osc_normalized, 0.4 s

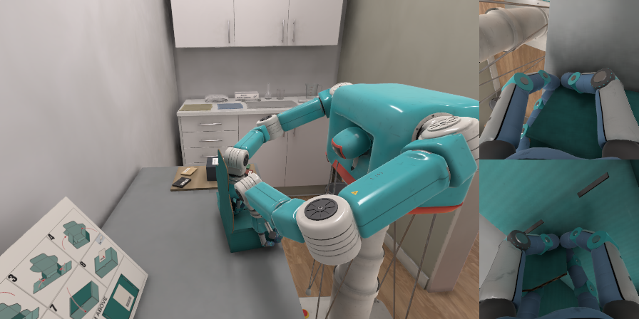R 485 -48 822, 6 1 -100, -33 94 -1, 1, tips 0 -9 120, 11 0 120, 0 5 122, -6 0 122. L 362 110 819, -36 -8 -93, 50 83 -26, 8, tips 0 12 120, 8 0 119, 0 -9 119, -13 0 119. Base. Camera 476 745 1374, -2 -92 -40, -100 2 -1

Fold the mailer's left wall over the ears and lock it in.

[0.000, 0.000, 0.000, 0.000, 0.000, 0.000, 1.00, 0.000, 0.000, 0.000, 0.000, 0.000, 0.000, 0.000, 0.000, 0.000, 0.000, 0.000, 0.000, -0.001, -0.005, -0.026, -0.007, 0.035, 0.010, 0.99, 0.000, 0.007, 0.009, 0.010, 0.000, 0.004, 0.000, -0.015, 0.003, -0.015, 0.000, 0.003, 0.000, 0.000, 0.000]
